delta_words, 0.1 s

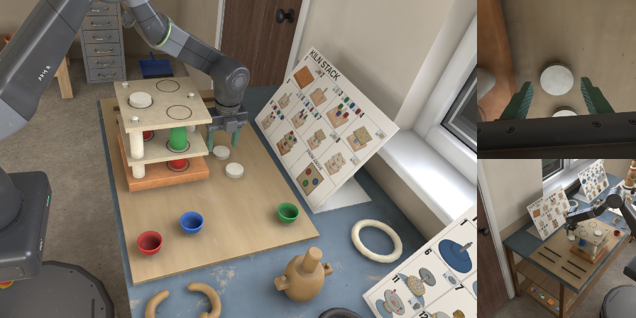R 39 674 817, 0 100 0, 91 0 41, 66. Base. Camera 724, 8 66 75, 99 -13 0

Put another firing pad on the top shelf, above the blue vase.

R down 3 B500500500
